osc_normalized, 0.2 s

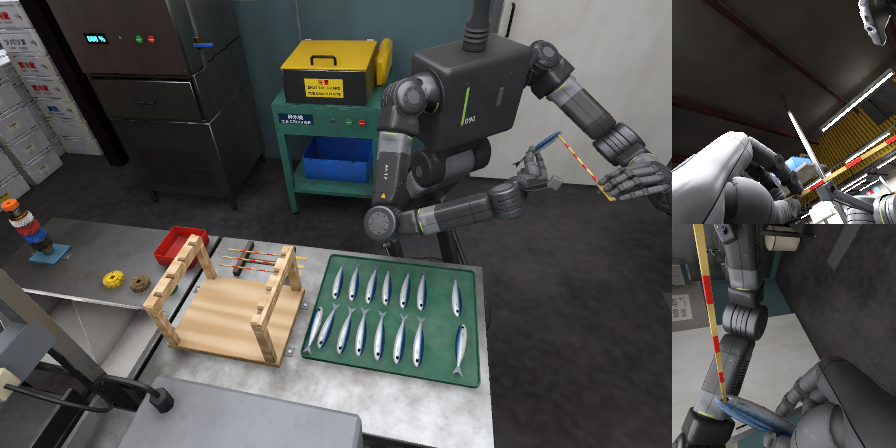R 239 45 285, -74 58 34, 22 69 -69, 8, tips 17 30 124, 16 61 126, 7 45 63, -10 43 56, -22 42 51. L 454 16 332, -38 -91 -17, 1 19 -98, 0, tips 16 -38 125, 27 -50 124, 4 -53 124, -12 -52 121, -27 -51 110. Base. Camera 834 -751 876, -69 26 -68, 41 91 -7

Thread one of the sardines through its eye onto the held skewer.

[0.004, 0.000, 0.000, 0.000, 0.000, 0.000, 1.00, 0.000, 0.000, 0.000, 0.000, 0.000, 0.000, 0.000, 0.000, 0.000, 0.000, 0.000, 0.000, 0.000, 0.000, 0.000, 0.000, 0.000, 0.000, 0.000, 0.000, 0.000, 1.00, 0.000, 0.000, 0.000, 0.000, 0.000, 0.000, 0.000, 0.000, 0.000, 0.000, 0.000, 0.000, 0.000, 0.000, 0.000, 0.000, 0.000, 0.000]
